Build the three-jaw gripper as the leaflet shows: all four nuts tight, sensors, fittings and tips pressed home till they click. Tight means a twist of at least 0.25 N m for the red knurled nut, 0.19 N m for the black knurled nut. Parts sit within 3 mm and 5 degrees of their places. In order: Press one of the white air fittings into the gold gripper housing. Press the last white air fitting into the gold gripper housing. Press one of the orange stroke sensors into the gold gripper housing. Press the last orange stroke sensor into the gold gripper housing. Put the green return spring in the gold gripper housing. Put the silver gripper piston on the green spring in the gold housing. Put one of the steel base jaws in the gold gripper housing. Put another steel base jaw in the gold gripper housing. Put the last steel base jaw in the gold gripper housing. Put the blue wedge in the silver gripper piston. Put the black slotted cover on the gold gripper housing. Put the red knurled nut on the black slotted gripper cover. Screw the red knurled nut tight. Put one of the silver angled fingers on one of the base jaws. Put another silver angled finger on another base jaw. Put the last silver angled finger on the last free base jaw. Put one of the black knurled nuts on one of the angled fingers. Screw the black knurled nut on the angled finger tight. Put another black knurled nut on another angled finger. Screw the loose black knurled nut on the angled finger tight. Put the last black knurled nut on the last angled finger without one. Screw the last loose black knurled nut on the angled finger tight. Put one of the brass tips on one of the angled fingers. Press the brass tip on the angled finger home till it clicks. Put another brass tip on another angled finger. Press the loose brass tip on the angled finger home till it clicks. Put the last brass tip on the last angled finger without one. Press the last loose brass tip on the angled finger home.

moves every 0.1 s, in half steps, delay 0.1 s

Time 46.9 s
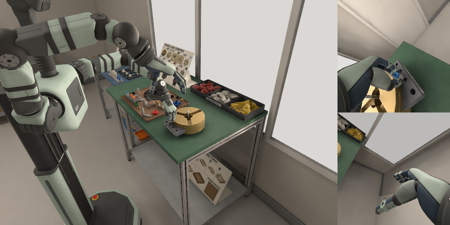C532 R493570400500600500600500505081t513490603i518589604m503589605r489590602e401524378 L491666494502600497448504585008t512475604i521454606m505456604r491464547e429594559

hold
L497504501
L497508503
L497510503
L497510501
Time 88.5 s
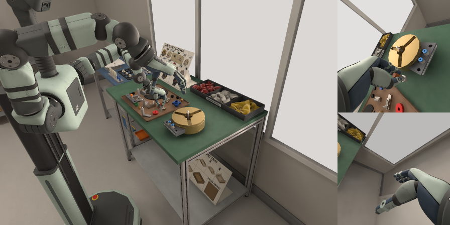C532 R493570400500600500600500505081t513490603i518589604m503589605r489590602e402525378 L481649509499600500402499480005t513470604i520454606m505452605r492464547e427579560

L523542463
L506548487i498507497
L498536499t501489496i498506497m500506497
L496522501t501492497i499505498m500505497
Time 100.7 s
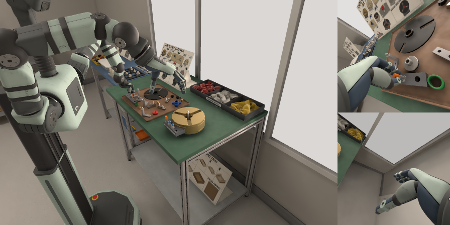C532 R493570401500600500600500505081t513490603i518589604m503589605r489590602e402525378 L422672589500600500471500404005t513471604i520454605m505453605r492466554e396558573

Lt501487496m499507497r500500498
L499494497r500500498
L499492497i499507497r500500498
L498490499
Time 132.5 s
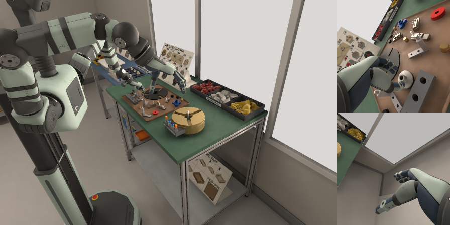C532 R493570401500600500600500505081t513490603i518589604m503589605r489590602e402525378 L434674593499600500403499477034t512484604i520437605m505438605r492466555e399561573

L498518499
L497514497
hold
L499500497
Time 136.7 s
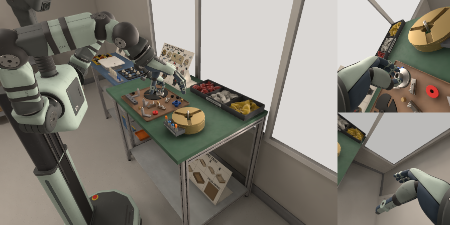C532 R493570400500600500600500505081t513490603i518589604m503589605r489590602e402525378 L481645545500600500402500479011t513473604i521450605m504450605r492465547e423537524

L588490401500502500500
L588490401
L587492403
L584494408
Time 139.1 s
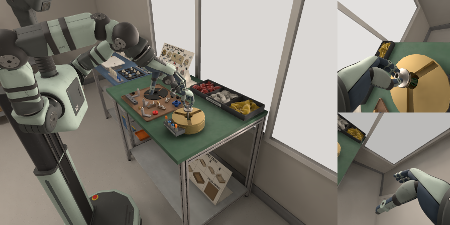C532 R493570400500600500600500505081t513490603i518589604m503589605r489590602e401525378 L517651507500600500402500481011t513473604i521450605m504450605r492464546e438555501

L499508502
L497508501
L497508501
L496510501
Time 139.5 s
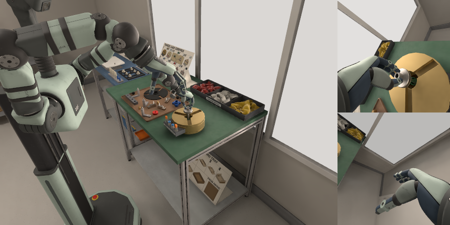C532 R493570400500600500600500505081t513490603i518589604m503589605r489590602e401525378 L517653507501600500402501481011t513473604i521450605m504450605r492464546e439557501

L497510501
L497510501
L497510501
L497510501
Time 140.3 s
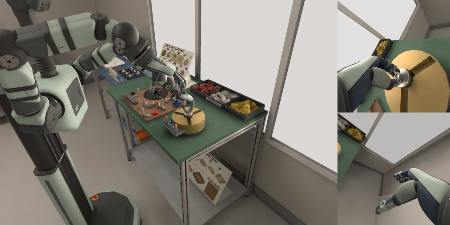C532 R493570400500600500600500505081t513490603i518589604m503589605r489590602e401525378 L517658507501600500402501481011t513473604i521450605m504450605r492464546e441560501

L497510501
L497510501
L497510501
L497510501
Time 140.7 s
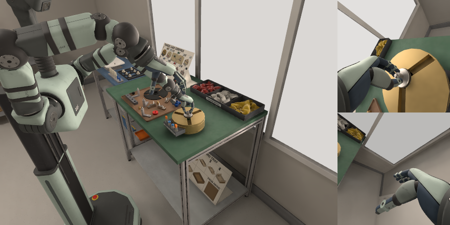C532 R493570400500600500600500505081t513490603i518589604m503589605r489590602e401525378 L517661507501600500402501481011t513474604i520450605m505450606r492464546e442562501

L497510501
L497510501
L497510503
L497510503
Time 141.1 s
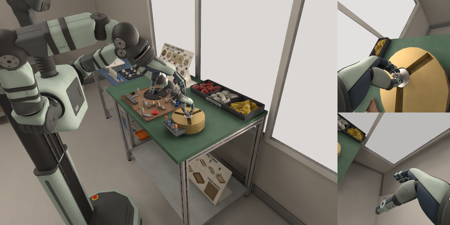C532 R493570400500600500600500505081t513490603i518589604m503589605r489590602e401525378 L517663507501600500402501481011t512474604i520450605m505450606r492464546e442564501

L497508503
L497498501
hold
hold
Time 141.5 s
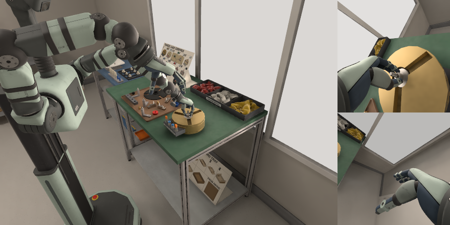C532 R493570400500600500600500505081t513490603i518589604m503589605r489590602e401525378 L517664507501600500402501481011t512474604i520450605m505450606r492464546e443565501

hold
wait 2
L497498503
L497502503503500499500
L497504503
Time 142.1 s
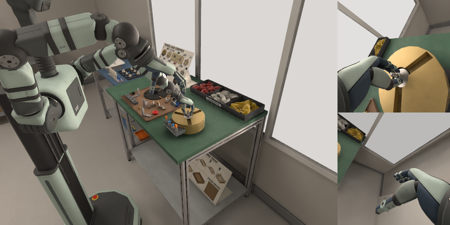C532 R493570400500600500600500505081t513490603i518589604m503589605r489590602e401525378 L517664507501600500402501481011t512474604i520450605m505450606r492464546e443564501

hold
hold
L497500503t501487496i498508497m500506497
Lt501494499i499504499m500503499
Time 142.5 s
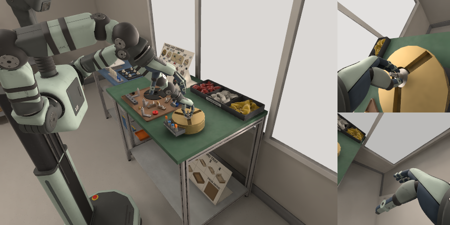C532 R493570400500600500600500505081t513490603i518589604m503589605r489590602e401525378 L517665507501600501402501481011t512474604i520450605m505450606r492464546e443565500

L497498503t500501500i501500500m500500501
L497494503i500499500m500499500
L497490501
L497486501t499500499i499500499m500498499
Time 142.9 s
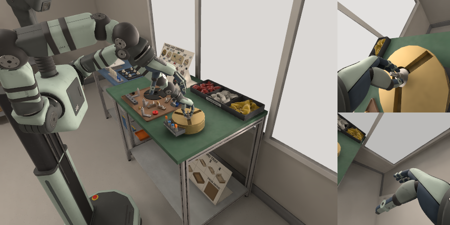C532 R493570400500600500600500505081t513490603i518589604m503589605r489590602e401525378 L517664507501600501402501481015t513476605i521448606m505449606r492464546e443565500

L497480501t500501500i499499500m500498500
L497472501t500505500i499494500m500493500r500500501
L496464501t500506500i500493500m500492500r500501504
L497454503t500504500m500494500r500502506
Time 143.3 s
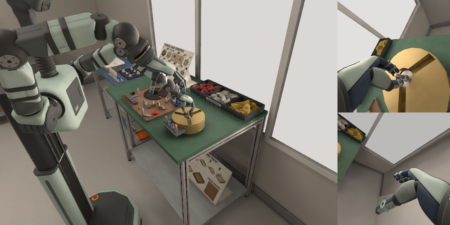C532 R493570400500600500600500505081t513490603i518589604m503589605r489590602e401525378 L517659507501600501402501481021t513478605i519445606m505445606r492464547e442562500

L494450511500504500500r500502506
L484458537499510502500r500501505
L471470566499514502500r500501503
L463486591498520499500
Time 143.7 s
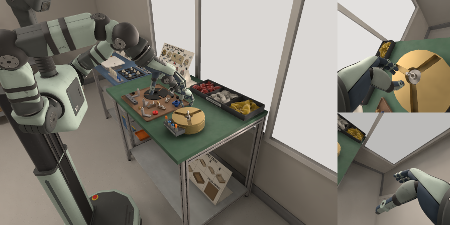C532 R493570400500600500600500505081t513490603i518589604m503589605r489590602e401525378 L515650513501600501401501485028t512481604i520441605m505441606r492466554e438554503

L459502604498524499500r500500501
L454510611500524500500
L455514609500524500500
L456516607499524502500
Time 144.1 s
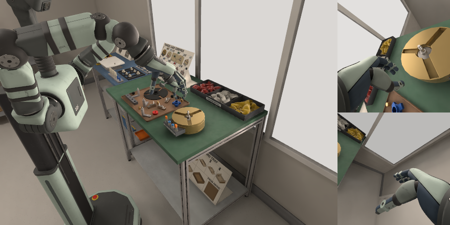C532 R493570400500600500600500505081t513490603i518589604m503589605r489590602e401525378 L506651535501600501400501502028t512481604i520441605m505441606r492466555e436551519

L456520606499524502500
L454522605498524499500
L454524605500524500500
L458524602500524500500
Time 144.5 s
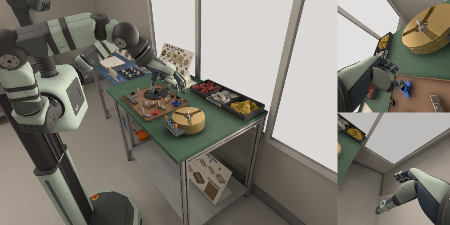C532 R493570400500600500600500505081t513490603i518589604m503589605r489590602e401525378 L496656558500600500402500521028t512481604i520441605m505441606r492466555e433556539

L460526594500522500500
L465526581500518500500
L473528563500514500500
L480534540500510500500
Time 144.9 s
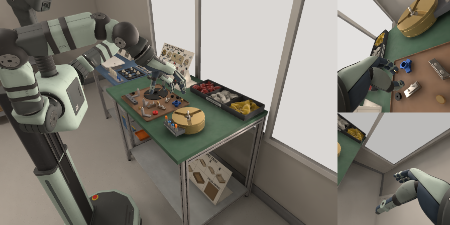C532 R493570401500600500600500505081t513490603i518589604m503589605r489590602e402525378 L488662577499600500407499536028t512481604i520441605m505441606r492466555e428567555

L489538520
L496530507
L498518499500500500500
hold
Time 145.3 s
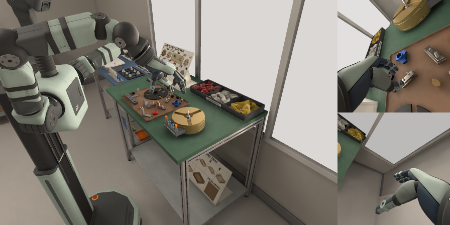C532 R493570401500600500600500505081t513490603i518589604m503589605r489590602e402525378 L486670582499600500408499539028t512481604i520441605m505441606r492466555e427578560

L497500497
hold
hold
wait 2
L499496496
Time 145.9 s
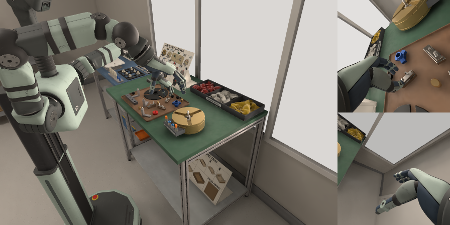C532 R493570401500600500600500505081t513490603i518589604m503589605r489590602e402525378 L486670582499600500408499539028t512481604i520441605m505441606r492466555e427578560

L500496494
hold
hold
hold
L497504497t500502500i500498500m500498499
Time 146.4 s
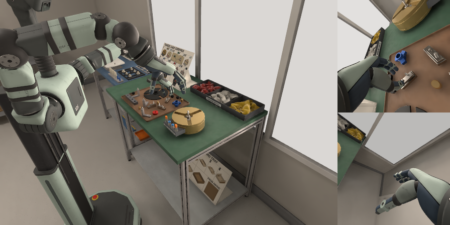C532 R493570401500600500600500505081t513490603i518589604m503589605r489590602e402525378 L486670581499600500408499539028t512481604i520441605m505441606r492466555e427578560

L497512497
L496522499
L496528499m500499500
L497532497
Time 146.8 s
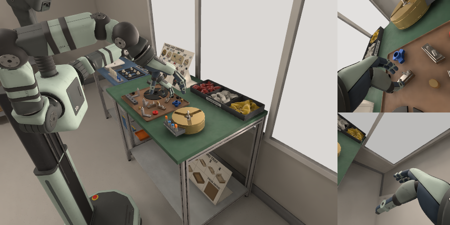C532 R493570401500600500600500505081t513490603i518589604m503589605r489590602e402525378 L486675581499600500408499539031t512483604i520439605m505439605r492466555e427581561

L497532497503500499500
L497524497
L498514499
L498506499
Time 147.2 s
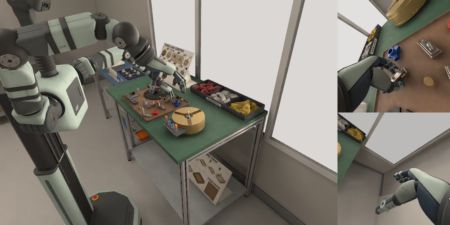C532 R493570401500600500600500505081t513490603i518589604m503589605r489590602e402525378 L486680581499600501408499539032t512483604i520439605m505439605r492466555e428585561

hold
L497498497
hold
Lt500498500i500502500m500501500
Lt500495500i500505500m500505500
Li500505500
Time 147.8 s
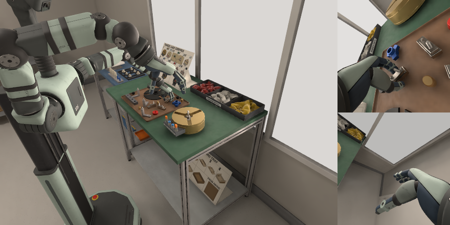C532 R493570401500600500600500505081t513490603i518589604m503589605r489590602e402525378 L486681581500600501408499539031t512483604i520439605m505439605r492466555e428586561

Lt500495500i500505500m500505500
Lt500496500i500505500m500505500
Lt500496500i500505500m500505500
Lt500501500i500505500m500505500
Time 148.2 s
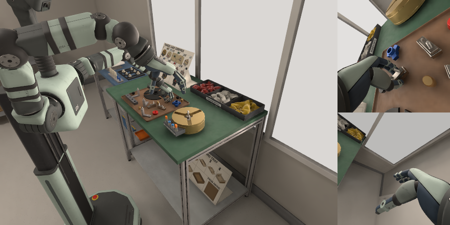C532 R493570401500600500600500505081t513490603i518589604m503589605r489590602e402525378 L486681581499600501408499539020t512477605i520445605m505445605r492466555e428586561

Lt500499500i500501500m500501500
Lt501494498i499503499m500502499
Lt501487496i499504498m500503498r500500498
Lt502483495i499506497m500505497
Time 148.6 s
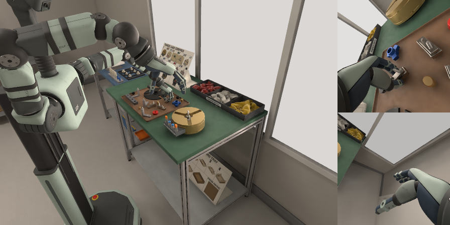C532 R493570401500600500600500505081t513490603i518589604m503589605r489590602e402525378 L486681581500600501408499539018t512478605i520448606m505447605r492466555e428586561

Lt501485496i499507498r500500497
Lt501487496m499506498
Lr500500498
Lr500500498
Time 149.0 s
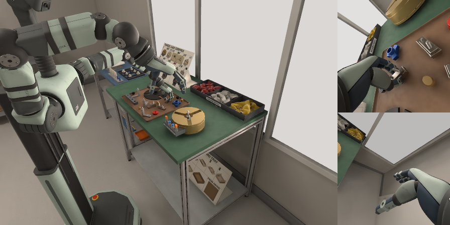C532 R493570401500600500600500505081t513490603i518589604m503589605r489590602e402525378 L486681581499600501408499539015t513475604i520447605m506447605r492466552e428586561

Lr500500498
L498496499
L498494499r500500498
L499488497
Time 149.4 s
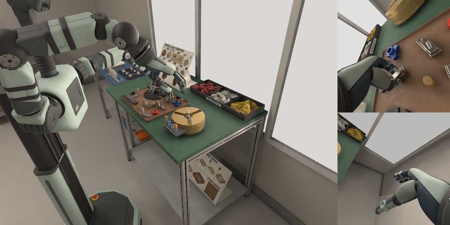C532 R493570401500600500600500505081t513490603i518589604m503589605r489590602e402525378 L486681581499600501408499539015t512475604i520447606m505447605r492466550e428586561

L499482497
L497476497r500499498
L497468497
L500460494
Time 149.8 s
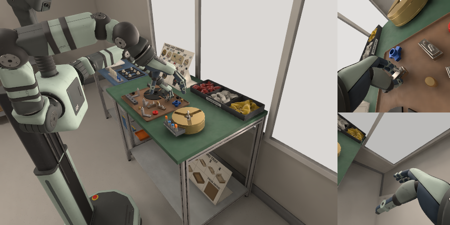C532 R493570401500600500600500505081t513490603i518589604m503589605r489590602e402525378 L486677581500600501408499539015t512475604i520447606m505447605r492465548e428582560

L503452484500498500500
L510446463500496500500r500499499
L518444441500492500500
L527446414500490500500
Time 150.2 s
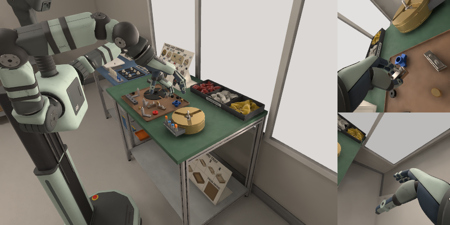C532 R493570401500600500600500505081t513490603i518589604m503589605r489590602e402525378 L488666574500600501407500536015t512475604i520447606m505447605r492464547e429570555

L531452394499486502500
L536454386499486502500
L537456384500486500500
L536460386500484500500
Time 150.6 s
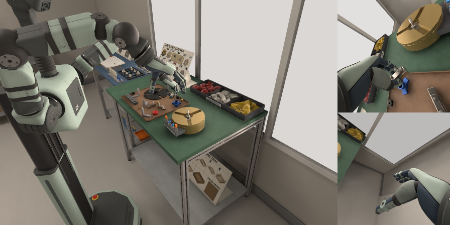C532 R493570400500600500600500505081t513490603i518589604m503589605r489590602e402525378 L496657554499600500404499527015t512475604i520447606m505447605r492464546e433559542

L534462385500484500500
L534464385500486500500
L537468384500486500500
L537474382500484500500
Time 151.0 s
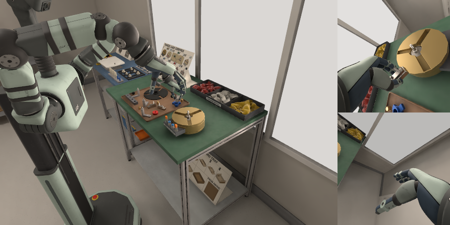C532 R493570400500600500600500505081t513490603i518589604m503589605r489590602e401525378 L504650529499600500401499516015t512475604i520447606m505447605r492464546e435550523

L537480382500484500500
L537492384501484498500
L533508395500486500500
L527526412500488500500
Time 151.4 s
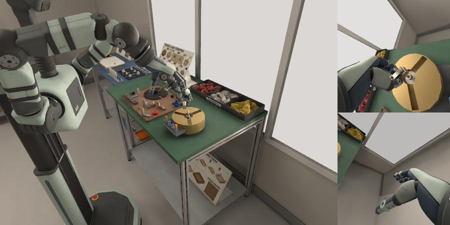C532 R493570400500600500600500505081t513490603i518589604m503589605r489590602e401525378 L515648501500600500400500502015t512475604i520447606m505447605r492464546e437552501

L520544435500492500500e523550470
L510550463e522548491
L503546486499498497500e520542498
L499532497
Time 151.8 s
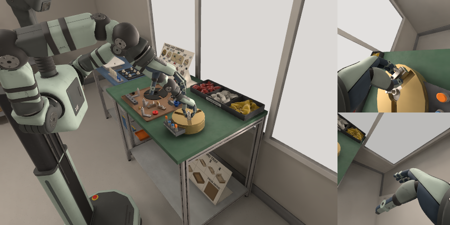C532 R493570400500600500600500505081t513490603i518589604m503589605r489590602e401525378 L518657491499600501400499499015t512475604i520447606m505447605r492464546e440559497

L496520499
L496508501500500500500t500488497i499508497m500507497
hold
hold
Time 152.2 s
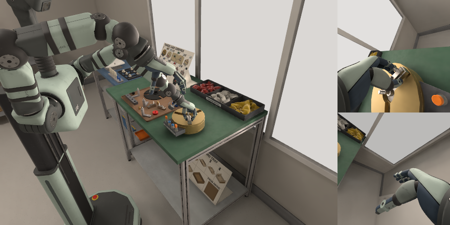C532 R493570400500600500600500505081t513490603i518589604m503589605r489590602e401525378 L518661491500600500400500498015t512475604i520448605m505447605r492464546e442563497

hold
hold
Lt502486496i499506498m500506498
L497498503
L496498505
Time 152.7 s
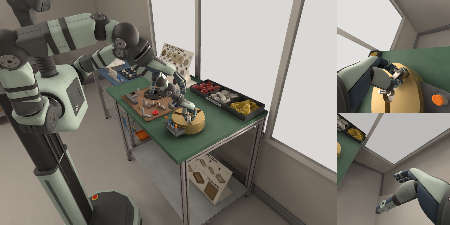C532 R493570400500600500600500505081t513490603i518589604m503589605r489590602e401525378 L518661491500600500400500498015t511476604i520449605m505448605r492464546e442563497

hold
hold
hold
L497498501499500496500
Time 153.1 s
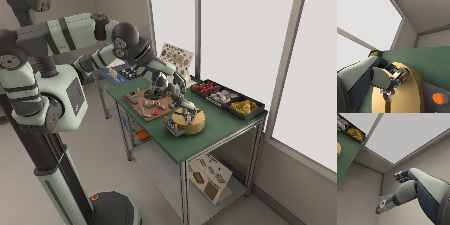C532 R493570400500600500600500505081t513490603i518589604m503589605r489590602e401525378 L518661491500600500400500498015t512476604i520448605m505448605r492464546e442563497

L497500501499500489500
L496500501501500485500e503504505
L496500501501498485500
L496502501500498487500e504506508
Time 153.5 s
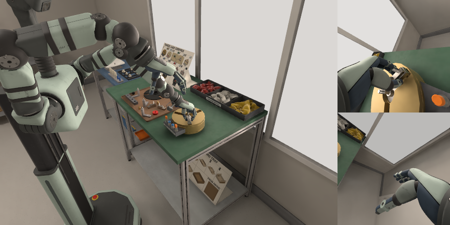C532 R493570400500600500600500505081t513490603i518589604m503589605r489590602e401525378 L518662491509600501400509498015t512476604i520448605m505448605r492464546e442563498

L498504499
L497504503
L495502503
L493500502
